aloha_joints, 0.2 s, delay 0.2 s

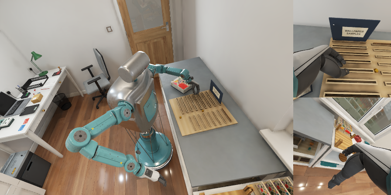R joints 29 121 -63 130 44 -14 60, 323 -467 163, 0 0 -100, 100 0 0, 96, tips 15 -12 123, 21 106 124, 4 106 125. L joints -10 57 7 119 49 -64 92, 428 371 93, 23 -61 -75, -56 -72 41, 18, tips 15 -30 125, 21 -63 125, 4 -63 125. Torso joints 328. Base. Camera 549 -661 1076, -40 61 -68, 91 37 -20
[-0.169, 1.000, 0.115, 2.074, 0.848, -1.124, 1.606, 0.19, 0.015, -0.030, 0.125, 0.021, -0.063, 0.125, 0.004, -0.063, 0.125, 0.512, 2.105, -1.095, 2.273, 0.769, -0.244, 1.055, 1.00, 0.015, -0.012, 0.123, 0.021, 0.106, 0.124, 0.004, 0.106, 0.125, 0.328, 0.000, 0.000, 0.000]

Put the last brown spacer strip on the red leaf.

[0.444, 0.795, -0.416, 1.868, 0.559, -1.333, 1.488, 0.19, 0.016, -0.030, 0.125, 0.021, -0.063, 0.125, 0.004, -0.064, 0.125, 0.512, 2.105, -1.096, 2.271, 0.769, -0.241, 1.055, 1.00, 0.015, -0.012, 0.123, 0.021, 0.106, 0.124, 0.004, 0.106, 0.125, 0.328, 0.000, 0.000, 0.000]
